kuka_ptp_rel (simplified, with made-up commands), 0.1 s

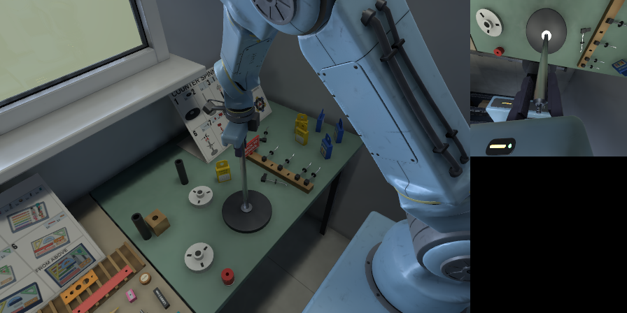R joints -29 33 -42 117 20 49 109, 500 -18 280, 1 1 -100, 41 -91 0, 26. Torso joints 574. Base. Camera 126 354 738, 54 -49 -69, -73 -68 -8

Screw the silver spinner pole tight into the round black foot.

PTP_REL {A1 2.68, A2 -0.81, A3 3.68, A4 -0.32, A5 -2.39, A6 -0.81, A7 -9.39}
